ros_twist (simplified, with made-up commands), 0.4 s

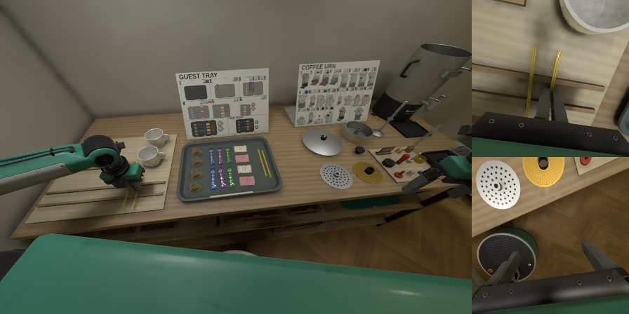R 379 -505 172, -1 0 -100, 0 -100 0, 110. L 381 406 28, -1 0 -100, 21 -98 0, 5. Base. Camera 129 7 563, 63 6 -77, 9 -100 0

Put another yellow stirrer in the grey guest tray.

right_twist: {linear: {x: 0.000, y: 0.000, z: 0.000}, angular: {x: 0.00, y: 0.00, z: 0.00}}
right_gripper: {position: 0.110}
left_twist: {linear: {x: 0.002, y: -0.003, z: 0.117}, angular: {x: 0.00, y: 0.00, z: 0.02}}
left_gripper: {position: 0.000}
cmd_vel: {linear: {x: 0.000, y: 0.000}, angular: {z: 0.000}}
